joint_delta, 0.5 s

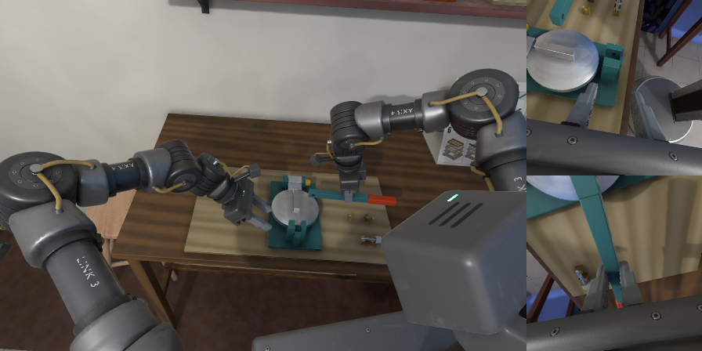R joints 115 6 -129 90 -69 26 92, 543 -169 111, -6 -23 -97, 97 -26 0, 15. L joints 105 36 -117 109 -27 26 -109, 485 80 137, -15 -69 -71, -98 21 0, 44. Torso joints 645. Base. Camera 33 199 806, 66 -15 -74, -18 -98 4

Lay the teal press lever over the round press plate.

R526437508512542449205485 L499500500500500499500500
